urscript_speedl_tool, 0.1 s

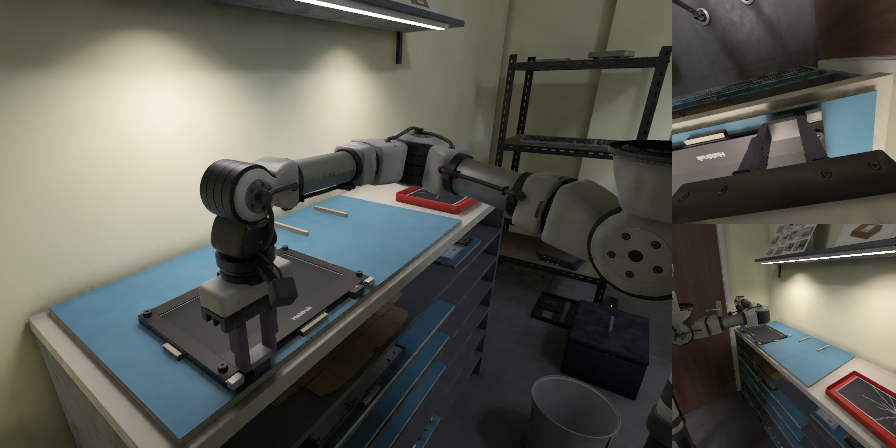R -113 336 401, -1 100 0, -62 0 -79, 35. Base. Camera 376, -1 36 93, 100 2 0

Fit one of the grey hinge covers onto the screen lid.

speedl(in_tool([0.000, 0.000, -0.030, 0.00, 0.00, 0.00]), a=5)
rq_move(196)
set_base([0.000, 0.000, 0.00])
